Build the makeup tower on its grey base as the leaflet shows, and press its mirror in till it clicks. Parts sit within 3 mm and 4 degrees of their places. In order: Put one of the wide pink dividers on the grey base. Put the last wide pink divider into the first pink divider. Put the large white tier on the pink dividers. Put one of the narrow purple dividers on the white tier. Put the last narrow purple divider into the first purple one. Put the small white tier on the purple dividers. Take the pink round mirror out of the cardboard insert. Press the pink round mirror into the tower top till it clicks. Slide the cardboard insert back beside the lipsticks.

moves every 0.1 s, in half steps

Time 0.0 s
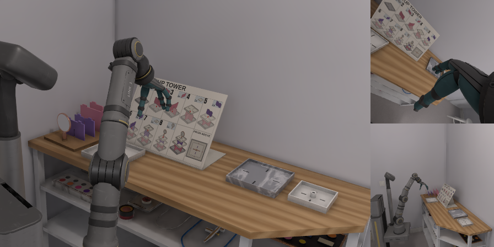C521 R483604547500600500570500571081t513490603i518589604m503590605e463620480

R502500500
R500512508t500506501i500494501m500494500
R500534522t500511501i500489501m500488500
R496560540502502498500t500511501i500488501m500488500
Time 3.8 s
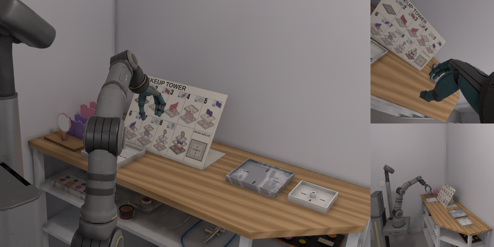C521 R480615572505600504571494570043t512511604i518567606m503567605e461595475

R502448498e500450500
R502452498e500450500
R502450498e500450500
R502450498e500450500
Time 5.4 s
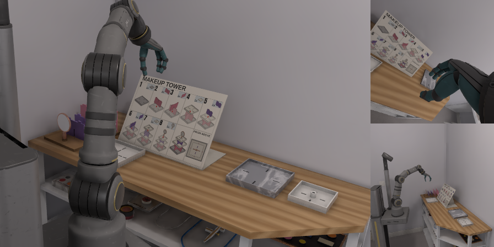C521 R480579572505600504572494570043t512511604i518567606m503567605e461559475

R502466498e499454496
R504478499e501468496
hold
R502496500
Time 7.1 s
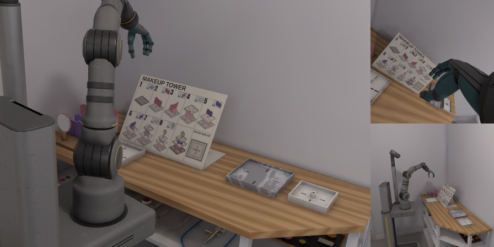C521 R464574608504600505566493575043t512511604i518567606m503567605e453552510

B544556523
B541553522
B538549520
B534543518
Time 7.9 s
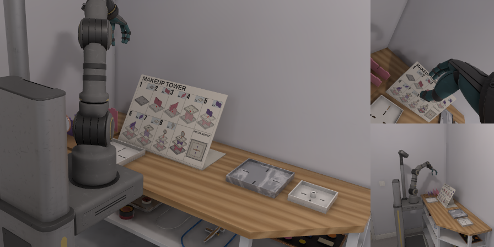C521 R442575652504600505558494581043t512511604i518567606m503567605e440552552

hold
hold
hold
hold
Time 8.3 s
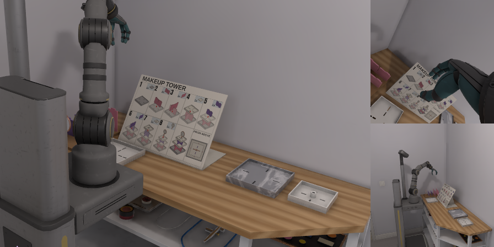C521 R441574652504600505558493581043t512511604i518567606m503567605e440552553

hold
hold
R498518512
R493540525502500498500
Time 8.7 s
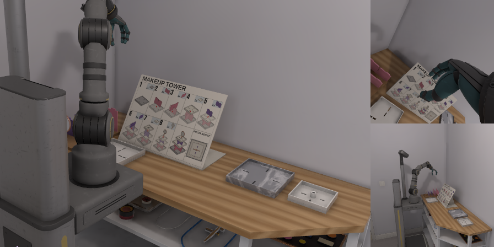C521 R441575653504600505558493581043t512511604i518567606m503567605e440552554

R486566542
R482580550504502499500
R481592557504502499500
R480598559505502497500
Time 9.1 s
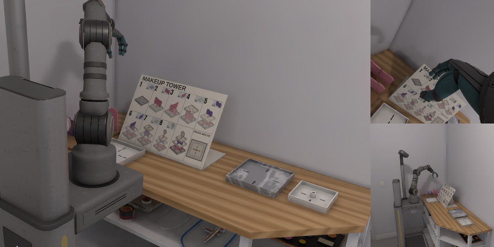C521 R438591663505600507558491581043t512511604i518567606m503567605e439554559

R478598561
R478598561505500497500
R478598561
R480598561505502497500
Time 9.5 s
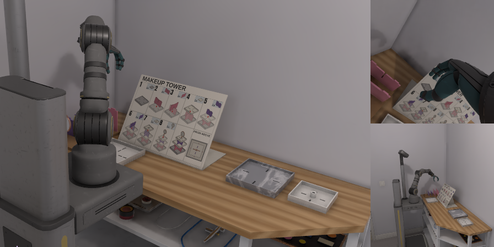C521 R433609674507599509558488580043t512511604i518567606m503567605e437559570

R478596561505502497500
R478596561
R479596559504500499500
R480596559504500499500
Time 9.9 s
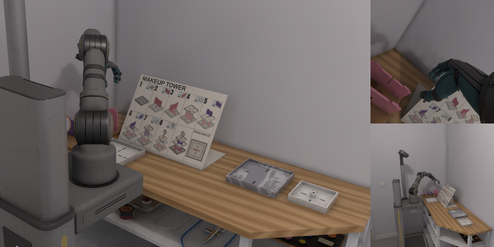C521 R429626685509599511559486579043t512511604i518567606m503567605e433568582

R481592555507502497500
R482584552
R484566540
R490548531502500498500
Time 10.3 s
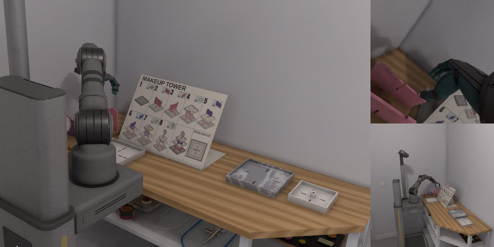C521 R426641694511599513560483579043t512511604i518567606m503567605e429581591

R495526515
hold
hold
R502498500
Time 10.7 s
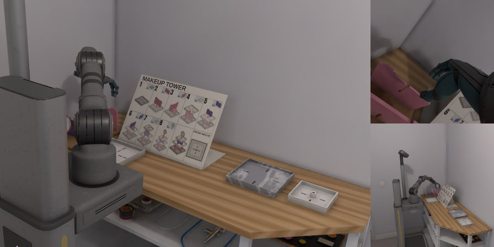C521 R425643696511598514559482578043t512511604i518567606m503567605e428584593

hold
hold
R502498498
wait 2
R500516498t500504500i500497500m500497500
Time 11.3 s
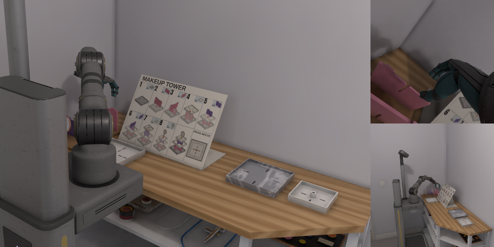C521 R425643696511598514559482579043t512511604i518567606m503567605e428584593

R496536497500498500500t500506500i500495500m500495500
R494556497i500495500m500495500
R496564497500498500500t500504500i500494500m500495500
R500562498t500504500i500494500m500495500
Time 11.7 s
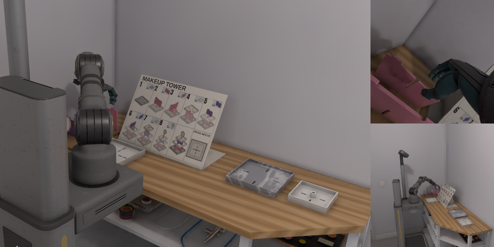C521 R424653696511598514559482579031t513517604i518561606m503561605e427587594

R500552498i500494500m500495500
R502540498t500504500i500494500m500495500
R502530498t500504500i500494500m500495500
R502518498t500504500i500494500m500495500
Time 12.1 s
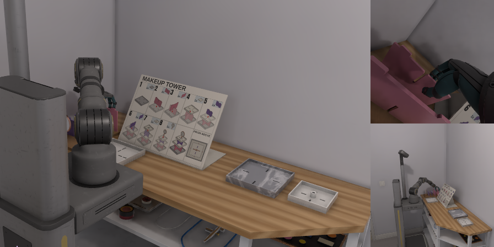C521 R424660695511598514558482579020t513521604i518553606m504555605e426590596

Rt500504500i500494500m500495500
Rt500504500i500494500m500495500
Rt500504500i500493500m500495500
Rt500504500i500493500m500494500
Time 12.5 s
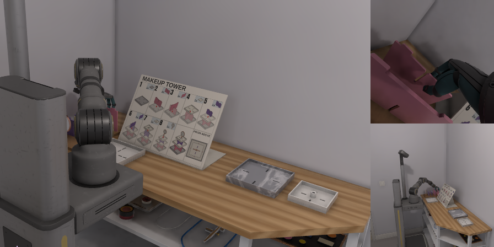C521 R424661695511598514558482579009t513526604i518546606m504549606e426591596

Rt500505500i500494499m500494500
Rt500505500m500494500
Rt500502500m500497500
Rt502521491i498485493m500494496
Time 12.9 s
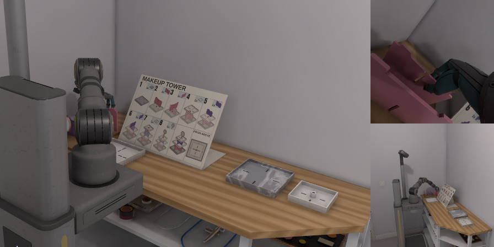C521 R424661695511598514558482579003t513528605i518543606m503544606e426591596

Rt506540474i497471482m501487490
Rt510548458i495464471m501482486
Rt510546460
Ri495462469m502481487
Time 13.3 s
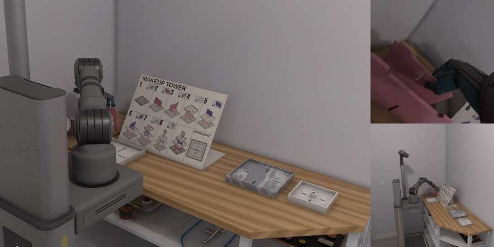C521 R424661695511598514558482579000t513532603i518542605m504543604e426591596

Rt509545460
R500486500
R500472500
R502454500
R502446498
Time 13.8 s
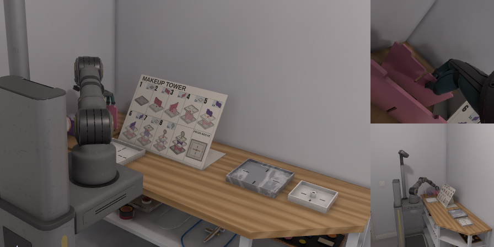C521 R424657696511598514558482579000t513533603i518543606m503543605e426589595

R502444498
R502452498
R502470498
hold
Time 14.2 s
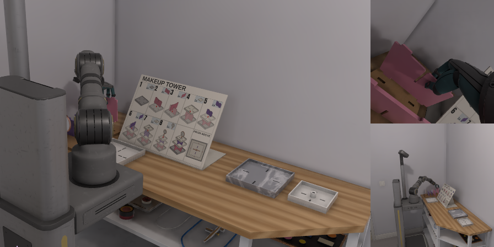C521 R424649695511598514558482579000t513533603i518543606m503543605e427586594

hold
hold
R502472498
R505444495
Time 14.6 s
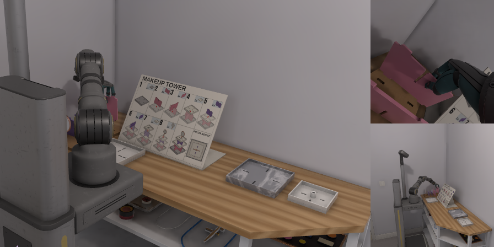C521 R424646695511598514558482579000t513533603i518543606m503543605e427585594

R514410489
R526396479502498502500
R545390468
R557394458
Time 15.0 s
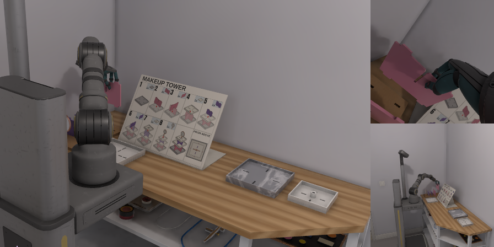C521 R429628691510598515558482580000t513533603i518543606m503543605e431576588

R571406448
R580416442t509545461i495461468
R589428438500500500500
R594436436
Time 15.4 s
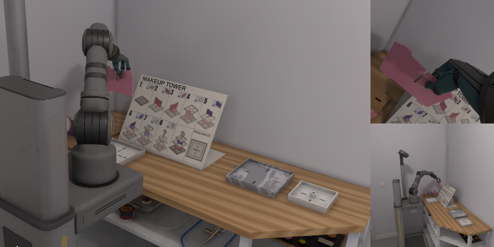C521 R443614681510598515558482580000t513533603i518543606m503543605e437563576

R598444435
R600448436500498500500
R602454434
R604458434
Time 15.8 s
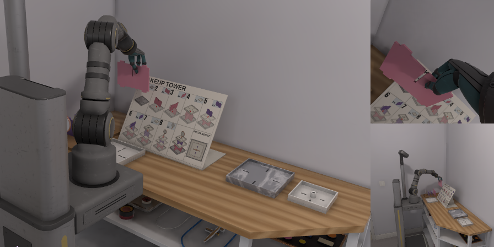C521 R461605670510598515557482580000t513533603i518543606m503543605e443556563

R606462435
R608466435500500500500
R610468436
R610472436502500502500
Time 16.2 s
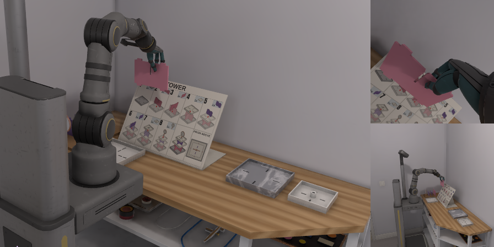C521 R478600659510598516557481580000t513533603i518543606m503543605e445552553

R610474437
R610478437
R612480438
R614484438
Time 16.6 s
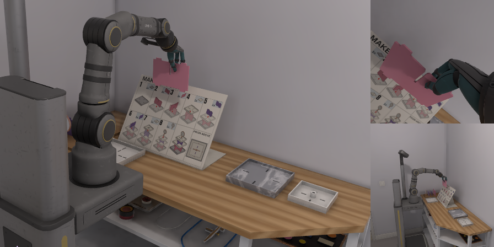C521 R500595647509598516557482580000t513533603i518543606m503543605e447551547

R614488438500498498500t509544462i495461467
R614490438
R614496436500498500500
R614498436
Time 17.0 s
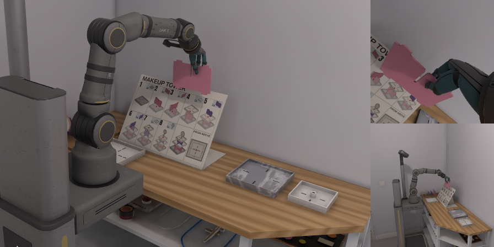C521 R517594637509598516556481581000t513533603i518543606m503543605e450551547

R612504438
R612508438
R612516438502498500500
R612520438
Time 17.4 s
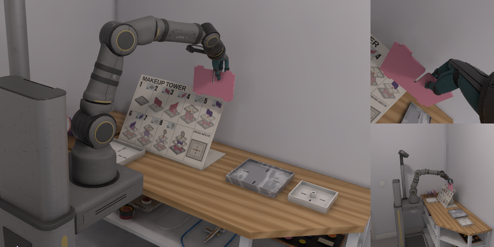C521 R540596624508598517556481581000t513533603i518543606m503543605e457553550

R609528439
R607534439
R603544440
R601552442
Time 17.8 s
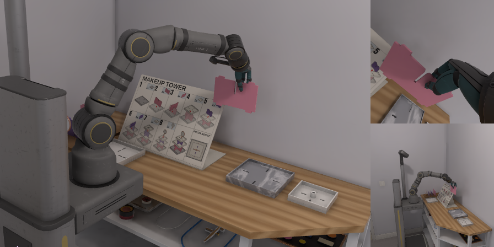C521 R559603613508598517555481581000t513533603i518542605m503543605e469558553

R596562445502500498500
R592570446
R583582451
R574592455500498500500i495460466
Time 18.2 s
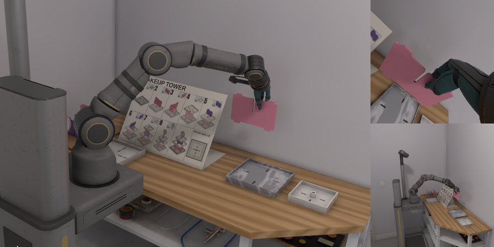C521 R575616604508598518555480581000t513533603i518542605m503543605e482567553

R564602461
R553608465
R542614473502500500500
R530616481
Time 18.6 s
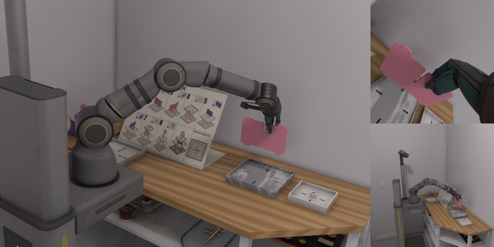C521 R584636598508598518554480582000t513533603i518542605m503543605e493577551

R518608489
R509594494
R503572496
R500554498
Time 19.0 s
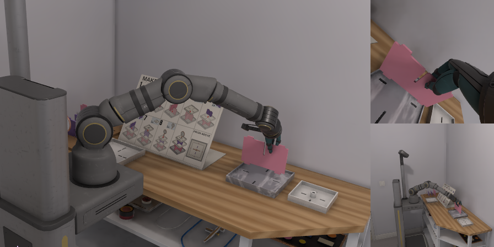C521 R586651597508598519554480582000t513533603i518542605m503543605e498585550

R500530500
hold
hold
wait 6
R498500502
